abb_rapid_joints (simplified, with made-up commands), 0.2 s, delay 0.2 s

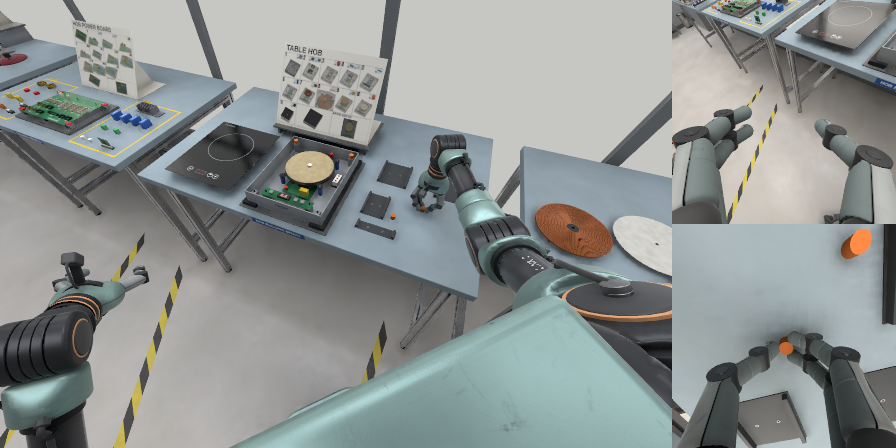R joints 36 32 52 25 -93 -49, 552 -521 880, 0 0 -100, 87 50 0, 8, tips 0 -13 146, 12 13 147, -12 11 147. L joints -6 15 138 0 -79 91, 510 294 1064, 80 13 -59, -2 -97 -24, 69, tips 0 43 146, 12 -43 147, -12 -43 146. Torso joints 782. Base. Head -22 52. Camera 123 -29 1537, 57 -23 -79, -37 -93 0
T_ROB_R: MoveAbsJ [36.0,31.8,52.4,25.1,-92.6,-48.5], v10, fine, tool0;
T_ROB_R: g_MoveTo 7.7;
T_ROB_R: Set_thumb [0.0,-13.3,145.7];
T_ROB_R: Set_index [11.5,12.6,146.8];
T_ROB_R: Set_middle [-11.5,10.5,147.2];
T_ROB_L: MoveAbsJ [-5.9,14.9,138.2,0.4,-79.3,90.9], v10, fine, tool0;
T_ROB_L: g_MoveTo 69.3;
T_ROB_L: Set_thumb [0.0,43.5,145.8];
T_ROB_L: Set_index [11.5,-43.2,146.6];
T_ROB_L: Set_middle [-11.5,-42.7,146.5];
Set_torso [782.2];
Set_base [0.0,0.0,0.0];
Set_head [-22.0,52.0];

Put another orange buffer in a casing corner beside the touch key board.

T_ROB_R: MoveAbsJ [36.0,31.9,52.8,25.3,-93.1,-48.4], v20, fine, tool0;
T_ROB_R: g_MoveTo 0.0;
T_ROB_R: Set_thumb [0.0,-4.9,142.2];
T_ROB_R: Set_index [11.5,7.4,144.9];
T_ROB_R: Set_middle [-11.5,4.8,144.2];
T_ROB_L: g_MoveTo 69.8;
T_ROB_L: Set_thumb [0.0,43.7,145.8];
T_ROB_L: Set_index [11.5,-43.8,146.6];
T_ROB_L: Set_middle [-11.5,-43.0,146.5];
